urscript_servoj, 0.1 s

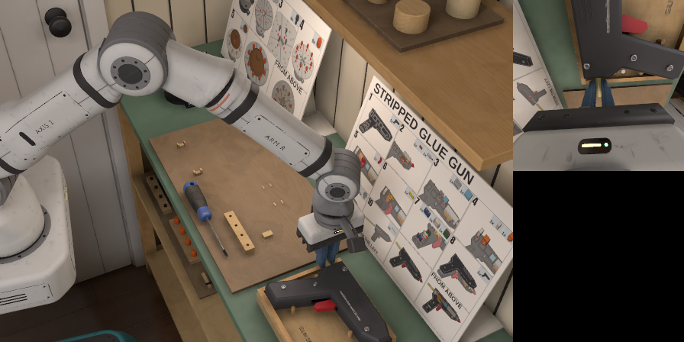R joints 22 45 86 2 51 -124, 628 -216 53, -1 4 -100, -98 -18 0, 9. Torso joints 520. Base. Camera 290 -936 1035, 20 69 -69, 96 -27 0
servoj([0.3763, 0.7768, 1.5053, 0.0433, 0.8824, -2.1576])
rq_move(233)
set_torso([0.520])
set_base([0.000, 0.000, 0.0000])

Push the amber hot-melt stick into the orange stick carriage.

rq_move(208)
set_base([0.000, 0.000, -0.0001])
